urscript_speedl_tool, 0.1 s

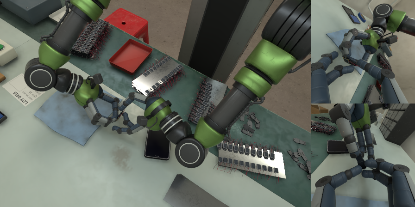R -68 567 302, 74 38 -56, -41 -40 -82, 1, tips 0 -11 129, 12 12 131, -12 3 129. L -53 530 329, -86 34 38, 5 -68 74, 24, tips 0 -5 138, 12 -66 146, -12 -26 131. Camera 621, 7 84 54, 100 -9 0

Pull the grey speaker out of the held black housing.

speedl(in_tool([0.000, 0.000, 0.000, 0.00, 0.00, 0.00]), a=5) # right
rq_move(255) # right
set_thumb([0.000, 0.000, 0.000]) # right
set_index([0.000, 0.000, 0.000]) # right
set_middle([0.000, 0.000, 0.000]) # right
speedl(in_tool([0.000, 0.000, 0.000, 0.00, 0.00, 0.00]), a=5) # left
rq_move(208) # left
set_thumb([0.000, 0.000, 0.000]) # left
set_index([0.000, 0.000, 0.000]) # left
set_middle([0.000, 0.000, 0.000]) # left
